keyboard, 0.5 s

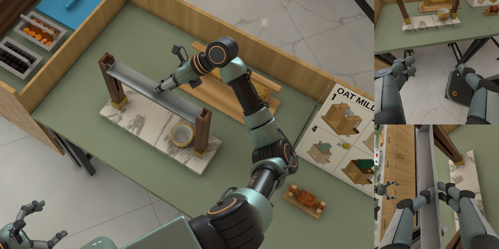R -78 1081 584, -73 67 -11, 45 60 66, 0, tips 0 -8 145, 12 7 147, -12 8 146. L -375 1169 221, 54 62 56, 70 4 -71, 86, tips 0 52 145, 12 -51 147, -12 -50 147. Base. Camera 1365, 0 92 40, 100 0 0

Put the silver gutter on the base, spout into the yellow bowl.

R> f77
